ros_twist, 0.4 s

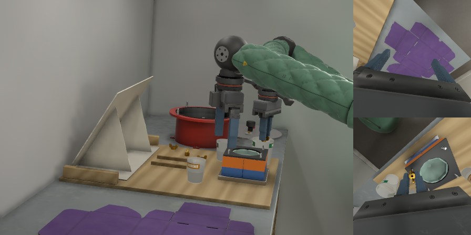R 574 -195 140, 0 0 -100, 74 67 0, 16. L 824 198 234, 0 0 -100, 0 100 0, 110. Base. Camera 1235 1572 576, -20 -96 -21, -98 19 7

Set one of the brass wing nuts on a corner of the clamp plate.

right_twist: {linear: {x: 0.000, y: 0.001, z: -0.017}, angular: {x: 0.00, y: 0.00, z: 0.00}}
right_gripper: {position: 0.000}
left_twist: {linear: {x: 0.000, y: -0.002, z: 0.000}, angular: {x: 0.00, y: 0.00, z: 0.00}}
left_gripper: {position: 0.110}
cmd_vel: {linear: {x: 0.000, y: 0.000}, angular: {z: 0.000}}
